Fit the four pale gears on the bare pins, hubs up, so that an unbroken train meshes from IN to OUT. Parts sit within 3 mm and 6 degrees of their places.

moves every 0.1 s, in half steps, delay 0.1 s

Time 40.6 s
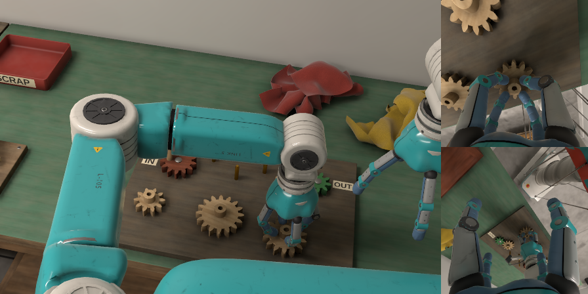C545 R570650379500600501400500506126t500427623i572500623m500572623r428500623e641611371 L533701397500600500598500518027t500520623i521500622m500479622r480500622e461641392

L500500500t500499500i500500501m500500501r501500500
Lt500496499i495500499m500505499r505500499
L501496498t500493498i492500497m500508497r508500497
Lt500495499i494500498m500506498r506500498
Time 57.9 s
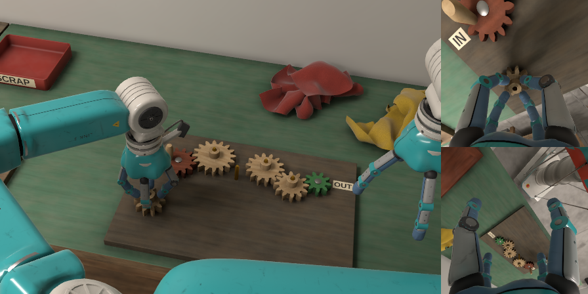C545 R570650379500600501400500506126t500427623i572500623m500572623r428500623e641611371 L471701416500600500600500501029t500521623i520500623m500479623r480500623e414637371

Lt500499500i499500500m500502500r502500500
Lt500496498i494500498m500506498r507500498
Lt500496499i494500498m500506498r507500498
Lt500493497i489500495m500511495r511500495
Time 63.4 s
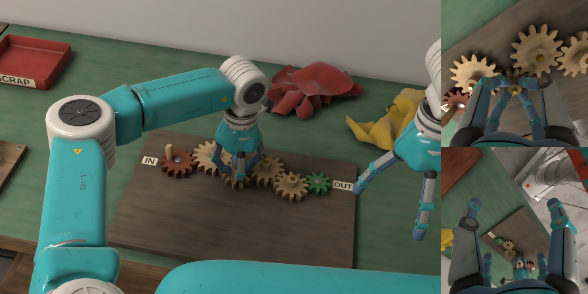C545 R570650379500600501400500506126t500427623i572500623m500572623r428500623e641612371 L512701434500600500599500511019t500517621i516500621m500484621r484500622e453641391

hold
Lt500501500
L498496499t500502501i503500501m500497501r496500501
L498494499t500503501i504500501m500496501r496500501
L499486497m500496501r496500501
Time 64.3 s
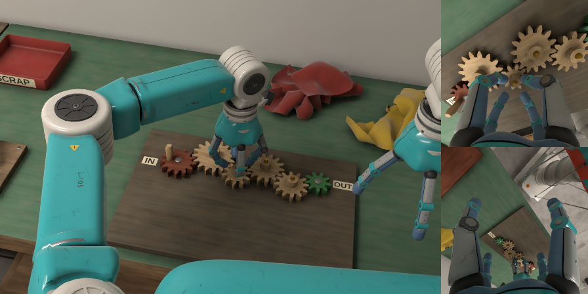C545 R570650379500600501400500506126t500427623i572500623m500572623r428500623e641612371 L512694433501600500599499511032t500523623i523500623m500477622r477500623e453638391

L480430445t500518500i518500500m500482501r482500500
L472438427t500514500
L468452417500500500500
L467460412
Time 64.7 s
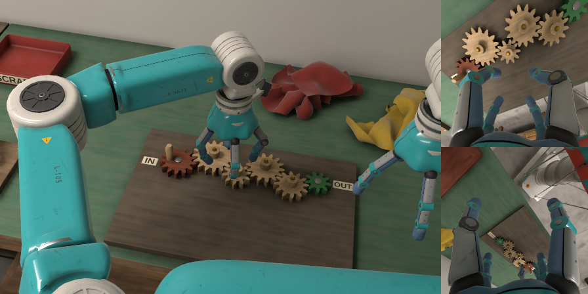C545 R570650379500600501400500506126t500427623i572500623m500572623r428500623e641612371 L507681421501600500599499511066t500540623i539500623m500461623r461500623e444631388

L466466414
L471472421
L475480433
L482486454
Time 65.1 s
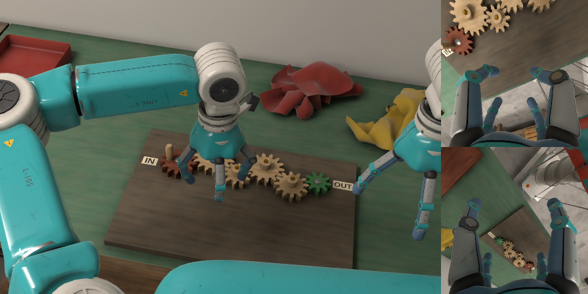C545 R570650379500600501400500506126t500427623i572500623m500572623r428500623e641612371 L501675404501600500599499511069t500542623i541500623m500459623r459500623e432626383

L489492472
L497494486
L499496495
hold
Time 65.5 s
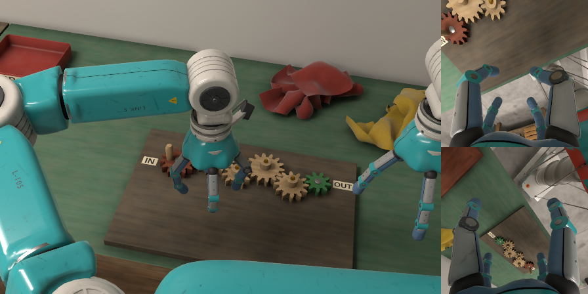C545 R570650379500600501400500506126t500427623i572500623m500572623r428500623e641612371 L499674398501600500599499512069t500542623i541500623m500459623r459500623e429625381

hold
hold
hold
hold
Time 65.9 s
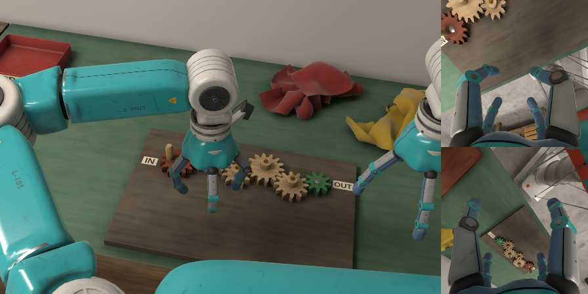C545 R570650379500600501400500506126t500427623i572500623m500572623r428500623e641612371 L499673398501600500599499512069t500542623i541500623m500459623r459500623e428625381

hold
hold
hold
hold
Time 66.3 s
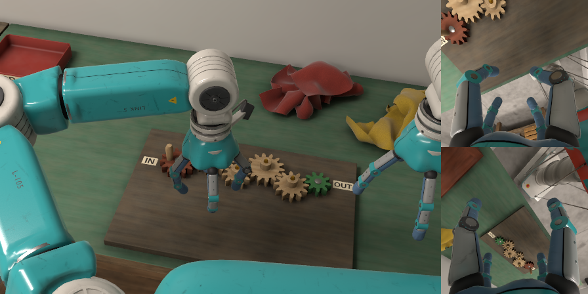C545 R570650379500600501400500506126t500427623i572500623m500572623r428500623e641612371 L499673398501600500599499511069t500542623i541500623m500459623r459500623e428625381

done
